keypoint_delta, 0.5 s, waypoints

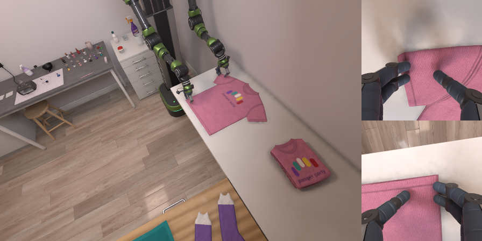R -78 980 821, 0 100 0, -40 0 92, 37, tips 0 -28 145, 12 26 146, -12 26 146. L 200 979 1048, 0 100 0, 71 0 -70, 36, tips 0 28 145, 12 -26 146, -12 -26 146. Base. Camera 1009, -12 83 54, 99 15 0

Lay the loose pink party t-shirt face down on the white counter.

R500512500502499496499499504t500500500i500500500m500500500 L500509500503500497497500503t500500500i500500500m500500500 B500500500
